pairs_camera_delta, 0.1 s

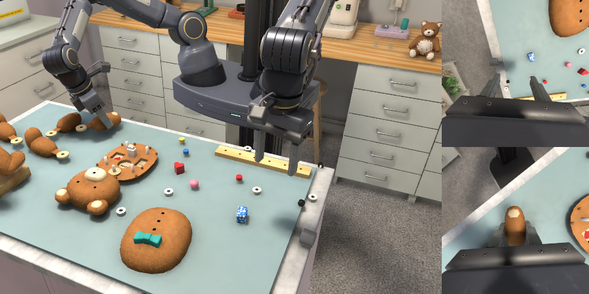R -343 -80 1144, 31 65 69, 55 47 -69, 40. L 106 28 746, 0 83 56, -79 -34 51, 63. Base. Camera 625, 0 -83 -56

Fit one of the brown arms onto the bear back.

R: position x=+24 y=-4 z=-40 rotation rx=+0.1 ry=+5.3 rz=+3.4 grip=-38 | L: position x=+0 y=+0 z=+0 | base forward=+0 left=+0 turn_left=+0.0
